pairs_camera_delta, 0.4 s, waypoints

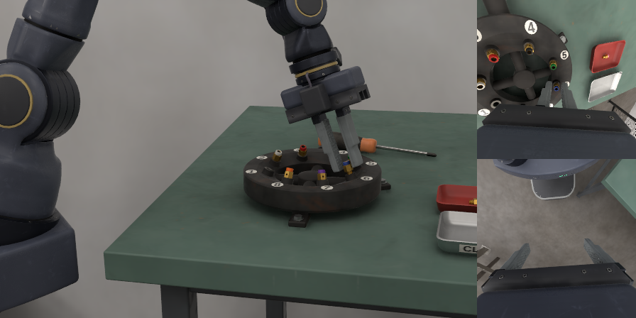R -311 -88 679, 2 95 30, 89 -16 43, 110. L 151 2 1119, 32 95 6, 82 -24 -52, 19. Camera 408, -2 -95 -30

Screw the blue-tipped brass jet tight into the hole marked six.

R: position x=+0 y=+0 z=+0 rotation rx=+0.0 ry=+0.0 rz=-0.1 | L: position x=+0 y=+1 z=-1 rotation rx=-14.8 ry=-44.6 rz=-3.1
